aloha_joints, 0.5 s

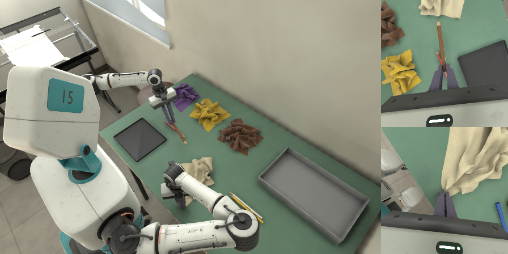R joints 96 42 -106 137 -97 78 41, 290 -140 13, 1 0 -100, 81 -58 1, 2. L joints 97 44 -94 86 104 -82 -62, 524 200 99, 1 -23 -97, -97 22 -6, 12. Torso joints 272. Base. Camera 82 -532 1025, 40 52 -76, 74 -67 -7
[1.684, 0.775, -1.634, 1.504, 1.816, -1.433, -1.083, 0.10, 1.670, 0.729, -1.858, 2.385, -1.689, 1.368, 0.710, 0.02, 0.272, 0.000, 0.000, 0.000]

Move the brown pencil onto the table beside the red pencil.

[1.583, 0.967, -1.620, 1.524, 1.841, -1.369, -1.084, 0.07, 1.668, 0.729, -1.860, 2.383, -1.689, 1.367, 0.708, 0.03, 0.272, 0.000, 0.000, 0.000]
